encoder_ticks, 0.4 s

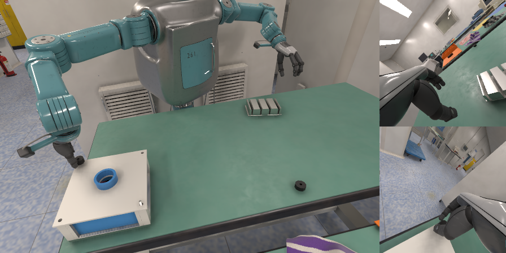R joints 96 92 -99 83 85 -115 171, 252 -632 106, -1 -2 -100, -100 2 1, 5, tips 15 32 124, 16 62 125, 7 44 69. L joints 53 79 -61 139 25 -46 60, 461 239 132, 32 -11 -94, -88 33 -34, 61, tips 15 -9 125, 21 -85 125, 4 -85 125. Torso joints 265. Base. Camera 819 -666 503, -62 53 -57, 69 72 -8
3143,3097,920,2992,3018,743,3996,5,15,32,124,16,62,125,7,44,69,2651,2946,1352,3629,2338,1528,2725,61,15,-9,125,21,-85,125,4,-85,125,265,0,0,2048

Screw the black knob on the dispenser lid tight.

3144,3097,919,2994,3017,742,3997,20,15,23,124,14,71,125,6,44,74,2651,2946,1352,3629,2338,1529,2725,61,15,-9,125,21,-85,125,4,-85,125,265,0,0,2048
